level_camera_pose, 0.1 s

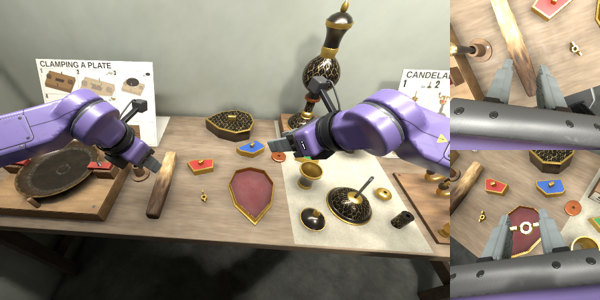R 132 327 346, -43 70 57, 80 0 60, 39. L -196 400 342, 15 93 32, 83 5 -55, 36. Base. Head 3 46. Camera 552, 0 72 70, 100 0 0
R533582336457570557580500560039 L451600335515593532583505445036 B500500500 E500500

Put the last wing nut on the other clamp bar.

R533582336457570557580500560030 L463601334527592529570502429036
